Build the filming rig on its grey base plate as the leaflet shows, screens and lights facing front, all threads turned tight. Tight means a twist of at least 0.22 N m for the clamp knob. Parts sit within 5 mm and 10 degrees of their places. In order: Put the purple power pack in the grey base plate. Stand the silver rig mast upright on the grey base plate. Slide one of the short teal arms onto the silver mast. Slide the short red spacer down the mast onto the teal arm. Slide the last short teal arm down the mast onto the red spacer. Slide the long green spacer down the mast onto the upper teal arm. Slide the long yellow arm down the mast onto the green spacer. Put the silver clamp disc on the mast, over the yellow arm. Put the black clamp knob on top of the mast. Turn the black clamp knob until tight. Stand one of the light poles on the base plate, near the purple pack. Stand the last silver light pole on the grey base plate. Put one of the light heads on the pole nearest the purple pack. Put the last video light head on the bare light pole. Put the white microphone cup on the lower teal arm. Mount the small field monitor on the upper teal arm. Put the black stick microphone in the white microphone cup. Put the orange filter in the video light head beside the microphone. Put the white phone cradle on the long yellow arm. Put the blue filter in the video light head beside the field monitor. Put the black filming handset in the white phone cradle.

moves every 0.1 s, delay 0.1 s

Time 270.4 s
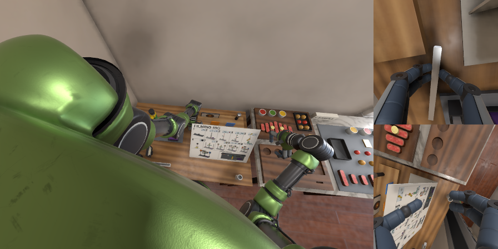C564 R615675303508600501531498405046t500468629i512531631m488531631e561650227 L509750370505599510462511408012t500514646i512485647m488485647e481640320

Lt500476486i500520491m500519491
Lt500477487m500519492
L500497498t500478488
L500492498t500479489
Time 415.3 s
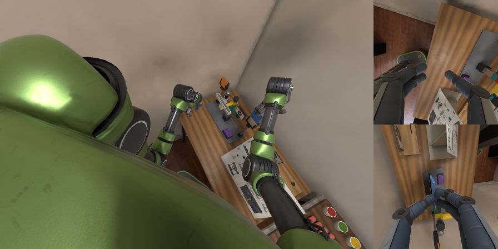C564 R601663350489599494409487461000t500492644i512506646m488507646e567633267 L509681363498600497582503556035t500527645i512474646m488474647e461652279

R502507498
R500506499
R499505499
R500504499
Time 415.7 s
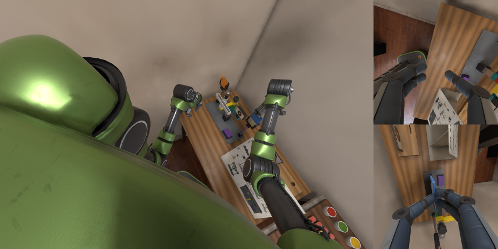C564 R602666349487599494409486461000t500492644i512506646m488507646e567633267 L509681363498600497582503556035t500527645i512474646m488474647e461652279

R501504499
R502504499
R501504499
R500505499
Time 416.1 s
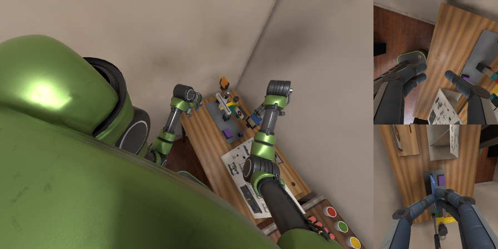C564 R602667349487599494409486461000t500492644i512506646m488507646e567633267 L509681363498600497582503556035t500527645i512474646m488474647e461652279

R499506499
R499514498
R499522498
R500527498
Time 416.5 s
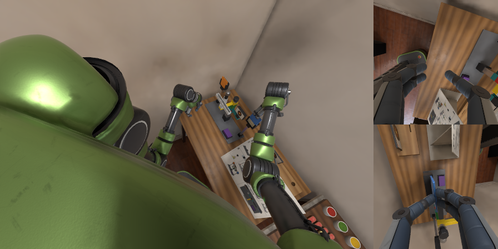C564 R602671349487599494409486461000t500492644i512506646m488507646e567634266 L509681363498600497582503556035t500527645i512474646m488474647e461652279

R500525499
R499519499
R498512498
hold
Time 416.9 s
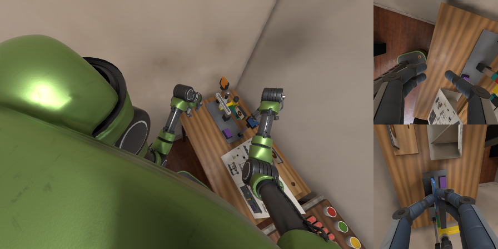C564 R602679349487599493409486461000t500492644i512506646m488507646e567635265 L509681363498600497582503556035t500527645i512474646m488474647e461652279

hold
Rt500517492m500479488
hold
hold
hold
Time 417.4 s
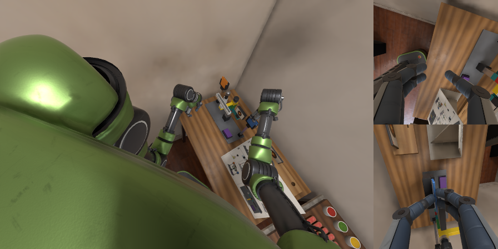C564 R602680349487599494409486461000t500492644i512506646m488507646e566635264 L509681363498600497582503556035t500527645i512474646m488474647e461652280

Rt500509497i500489495m500489495
Rt500501500i500499500m500499500
Rt500499500i500501500m500501500
Rt500497500i500503500m500503500
Rt500496499i500503499m500503499
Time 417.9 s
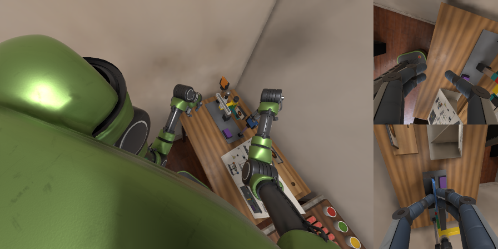C564 R602680349487599494409486461001t500490644i512508647m488509647e566635264 L509681363498600497582503556035t500527645i512474646m488474647e461652280

R500498499t500491500i500510500m500509500
R500491499t500482501i500518500m500518500
R500483498i500518500m500517500
R501476497m500513500
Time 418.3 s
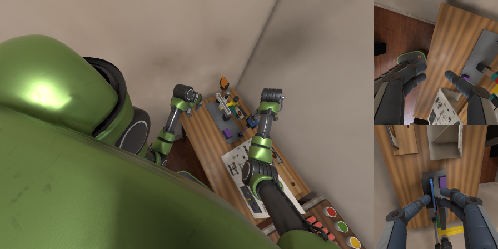C564 R602679349487599494409486461025t500478645i512520646m488520646e566635264 L509681363498600497582503556035t500527645i512474646m488474647e461652279

R504473496i500506500
R512476491500500499500
R521484485501500498500
R533496477501499498500
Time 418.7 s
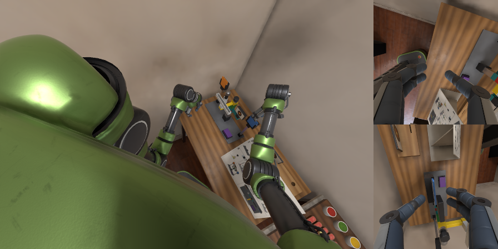C564 R603671348488599494409486461040t500471645i512528646m488528646e567635265 L509681363498600497582503556035t500527645i512474646m488474647e461652279

R543509470501499497500
R548520467501499497500
R550527466502499496500
R549533467502499496500
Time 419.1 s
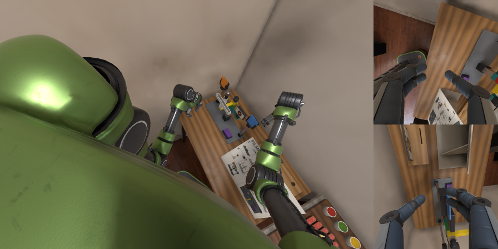C564 R617673339491599495409489460041t500471645i512528646m488529646e571638259 L509681363498600497582503556035t500527645i512474646m488474647e461652279

R548538469502499496500
R546541470502499496500
R545543471502499495500
R542544470502500495500
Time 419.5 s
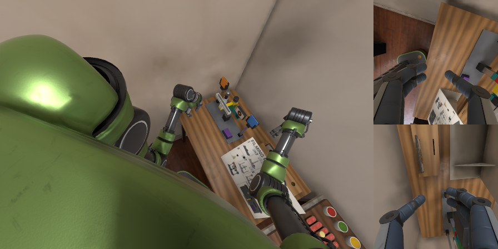C564 R633685329495600497409494459041t500471645i512528646m488529646e574641251 L509681363498600497582503556035t500527645i512474646m488474647e461652280

R539546469503500496500
R534549467502500496500
R530551467502500496500
R525551468502501497500
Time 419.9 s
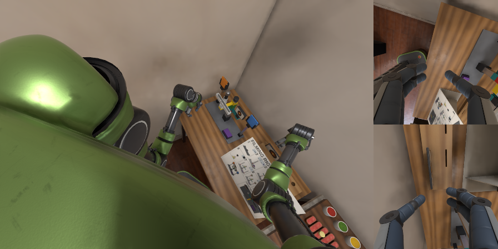C564 R649704317500600499409500458041t500471645i512528646m488529646e576642245 L509681363498600497582503556035t500527645i512474646m488474647e461652280

R521549469502501497500
R516540474
R511531479501500498500
R507519487501500498500
